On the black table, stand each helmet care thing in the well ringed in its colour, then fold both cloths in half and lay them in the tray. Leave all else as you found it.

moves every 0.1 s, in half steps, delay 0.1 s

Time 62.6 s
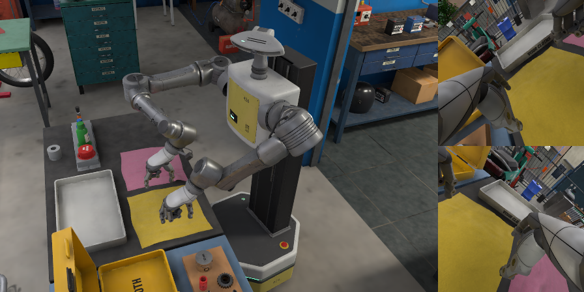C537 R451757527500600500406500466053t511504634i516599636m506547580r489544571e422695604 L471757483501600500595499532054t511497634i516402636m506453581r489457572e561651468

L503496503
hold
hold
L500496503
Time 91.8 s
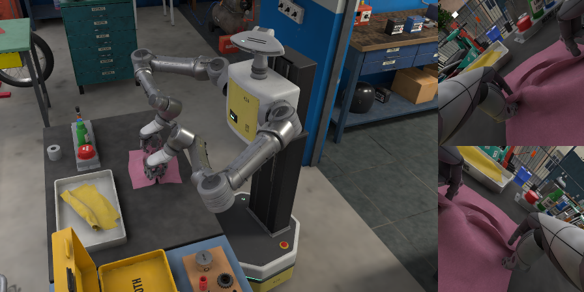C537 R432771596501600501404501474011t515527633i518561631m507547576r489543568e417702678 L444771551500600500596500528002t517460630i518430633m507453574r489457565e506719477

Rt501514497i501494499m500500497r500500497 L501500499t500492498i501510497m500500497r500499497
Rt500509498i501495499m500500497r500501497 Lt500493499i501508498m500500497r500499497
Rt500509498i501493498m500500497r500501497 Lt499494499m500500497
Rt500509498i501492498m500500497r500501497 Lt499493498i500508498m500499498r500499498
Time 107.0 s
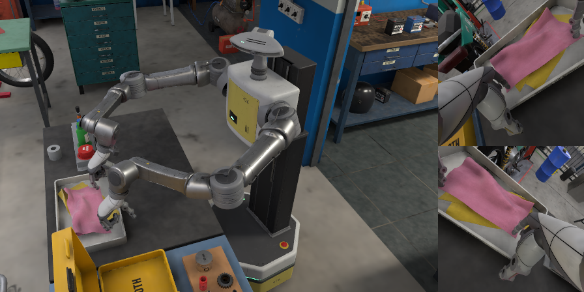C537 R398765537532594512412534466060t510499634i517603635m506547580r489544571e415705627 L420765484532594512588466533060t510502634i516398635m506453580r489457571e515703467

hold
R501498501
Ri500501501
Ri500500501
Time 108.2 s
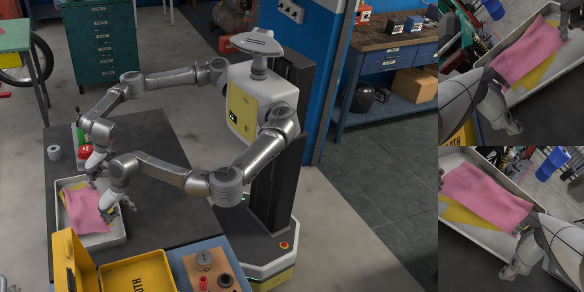C537 R396764537532594512412534466060t510499634i516603636m506547580r489544571e415704627 L421762491532594512588466533061t510502634i516396635m506453580r489457571e514702468

R499466508 L505516517
R499464508 L502516509
R498466510 L501510501
R498470510 L504502502
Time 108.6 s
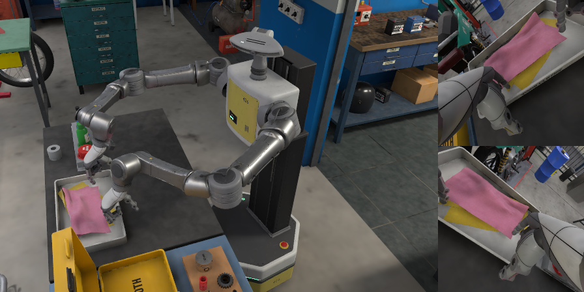C537 R395758538532594512412534466060t510499634i516603636m506547580r489544571e414701628 L421765493532594512588466533061t510502634i516397636m506453580r489457571e514703468

R500480506 L507500507
L512500513
L515500516
L513500518
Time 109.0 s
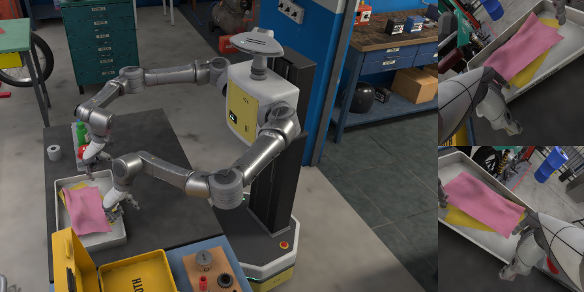C537 R395755539532594512412534466060t510499634i516603636m506547580r489544571e414699629 L423765495532594512588466533061t510502634i516396636m506453580r489457571e515704467

L513500518i500500499
L513500518
L509500510
hold
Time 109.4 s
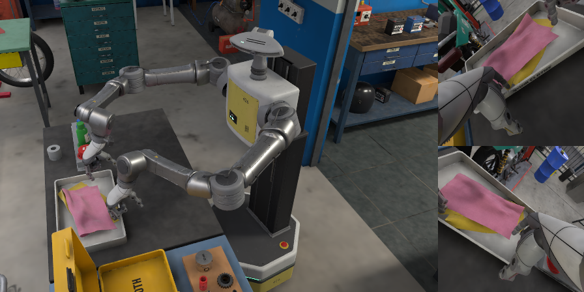C537 R395755539532594512412534466060t510499634i516603636m506547580r489544571e414699629 L425765498532594512588466533061t510502634i516396635m506453580r489457571e515704467

hold
R501474501 L501474501i501500501e494480502
R505448503 L503446503
R516428509498500504500 L506418500498500504500i500500501
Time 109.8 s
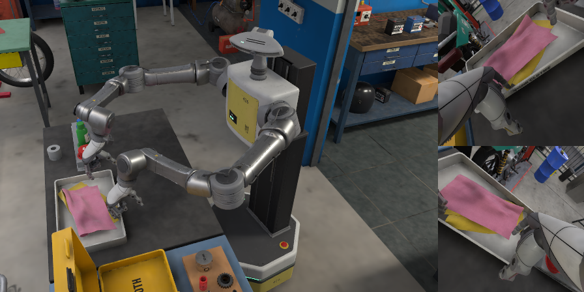C537 R395752539532594512412534466060t510499634i516603636m506547580r489544571e414698629 L425762498532594512588466533061t510502634i516396635m506453580r489457571e515703467

R533426519498500510500e497468518 L511406501497500508500
R552426529495500515500e495468531 L514394498495500515500
R566434535493500519500 L518396500493500519500
R560448532493500517500 L516410500492500518500
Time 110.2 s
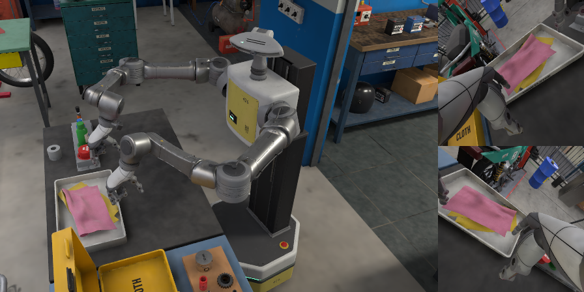C537 R404736544522597508409524465060t510499634i516603636m506547580r489544571e413689636 L427740497522597509591476534061t510502634i516396636m506453580r489457571e521691463

R547464525495500512500 L514436501495500512500
R525482513 L504464499
hold
hold
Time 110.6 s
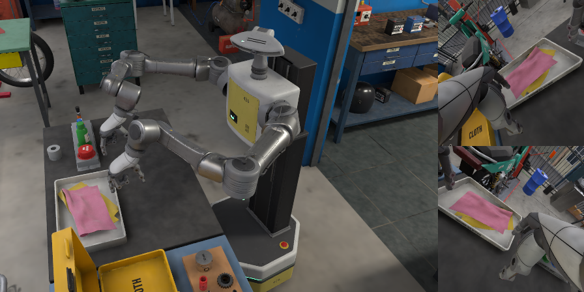C537 R410732547516598506408517465060t510499634i516603636m506547580r489544571e413685639 L428732497517598506592482535061t510502634i516396636m506453580r489457571e523687462

R501498501
hold
hold
R503498500
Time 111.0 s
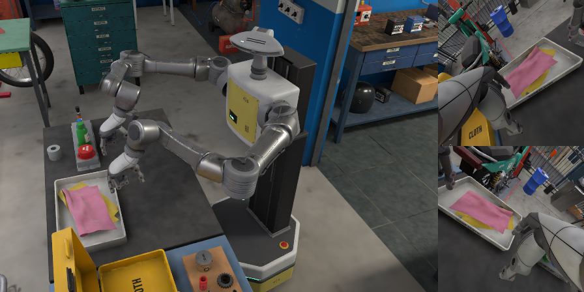C537 R410731547517598506408518465060t510499634i516603636m506547580r489544571e413685639 L428732497517598506592482535061t510502634i516396636m506453580r489457571e523687462

R503496500
hold
hold
hold
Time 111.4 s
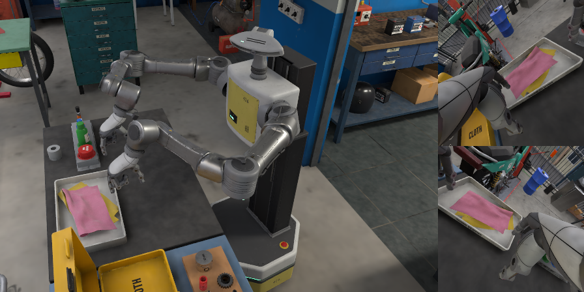C537 R410731547517598506408518465060t510499634i516603636m506547580r489544571e413685639 L428732497517598506592482535061t510502634i516396636m506453580r489457571e523687462

hold
hold
hold
hold
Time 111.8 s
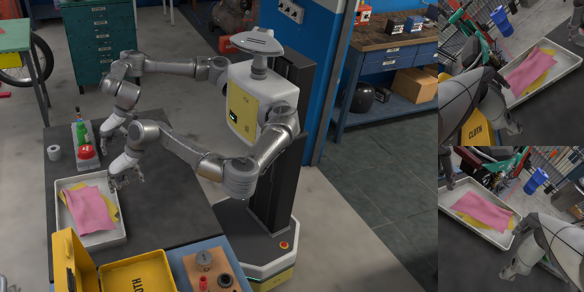C537 R410731547517598506408518465060t510499634i516603636m506547580r489544571e413685639 L428732497517598506592482535061t510502634i516396636m506453580r489457571e523687462

hold
hold
hold
hold
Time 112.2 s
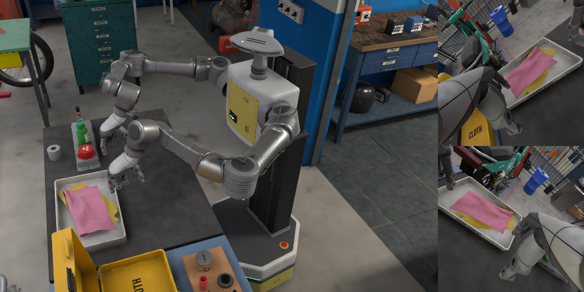C537 R410731547517598506408518465060t510499634i516603636m506547580r489544571e413685639 L428732497517598506592482535061t510502634i516396636m506453580r489457571e523687462

done
